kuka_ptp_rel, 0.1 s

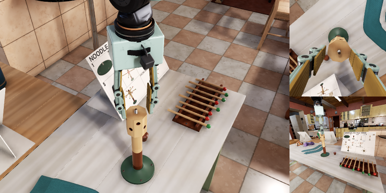R joints 4 46 71 0 63 40, 962 -71 304, 0 0 -100, 70 72 0, 64. Torso joints 143. Camera 653 400 856, 38 -63 -67, -86 -51 0

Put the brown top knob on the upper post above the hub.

PTP_REL {A1 0.80, A2 0.30, A3 -2.14, A4 -0.15, A5 1.77, A6 -5.78}
